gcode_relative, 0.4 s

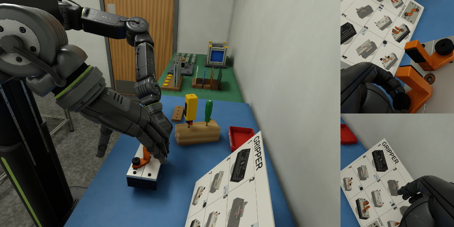R 555 -361 348, 0 0 -100, 97 26 0, 81, tips 13 -10 103, 18 89 104, 3 90 105, -11 90 102, -24 88 86. L 534 -54 109, -1 0 -100, -71 70 1, 20, tips 10 -24 104, 20 -57 105, 6 -56 105, -8 -35 48, -18 -34 44. Base. Camera 653 -596 570, -13 85 -51, 99 16 3

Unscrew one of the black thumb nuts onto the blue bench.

T1 G91 G1 X-0.4 Y-0.2 Z0.1
T2 G91 G1 X-0.5 Y-0.9 Z0.8 A-0.3 B-0.1 C37.0 S5.0
T2 M100 (thumb) -0.8 3.9 1.7
T2 M100 (index) 0.8 -2.8 0.2
T2 M100 (middle) 0.5 -1.0 0.5
T2 M100 (ring) 0.1 -0.7 -1.7
T2 M100 (little) -0.3 -1.0 -0.6
